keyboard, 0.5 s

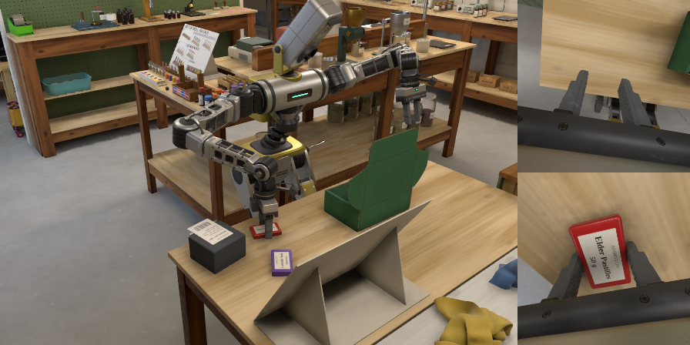R 12 829 1235, 0 100 0, 27 0 -96, 55. L 552 627 1634, 14 97 -22, -82 0 -57, 40. Base. Camera 842, 0 46 89, 100 1 0

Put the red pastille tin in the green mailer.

R> d3 r58 w1 e1 x8
